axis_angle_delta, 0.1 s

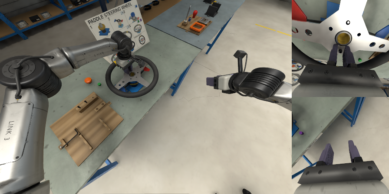R 507 -330 183, 63 13 -76, 20 -98 0, 44. L 636 108 115, 0 0 -100, -78 63 0, 18. Base. Head 0 63. Camera 223 0 564, 45 0 -89, 0 -100 0

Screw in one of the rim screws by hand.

right position: 0.0 0.0 0.0
left position: 0.0 0.0 0.1; rotation: 0.00 0.00 1.00 30.5
base: 0.0 0.0 0.0
